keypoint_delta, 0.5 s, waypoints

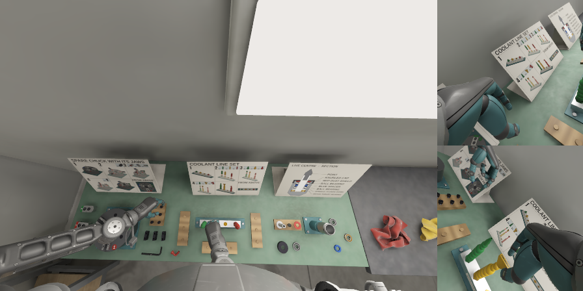R -20 781 -117, 11 99 5, -40 0 92, 16, tips 15 25 125, 15 69 126, 6 43 74, -10 40 66. L -293 792 -30, 18 98 -11, -47 -1 -88, 18, tips 15 -23 124, 15 -70 126, 6 -43 74, -10 -41 66. Base. Head 0 69. Camera 1816, 0 93 36, 100 0 0

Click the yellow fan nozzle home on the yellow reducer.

R513517507459502486489502492t500500500i500500500m500500500r500500499 L500500500498500496502500504t500500500i500500500m500500501r500500500 B500500500 E499500
